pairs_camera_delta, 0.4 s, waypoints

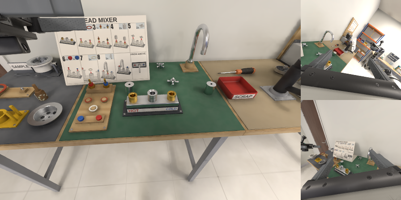R 312 -144 164, -63 -49 61, 77 -52 38, 110. L -115 -128 200, 92 -22 33, 39 33 -86, 110. Base. Head -1 44. Camera 399, 0 -72 -69

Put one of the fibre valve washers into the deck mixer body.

L: position x=-15 y=+11 z=+45 rotation rx=-0.8 ry=-7.5 rz=+0.5 grip=-40
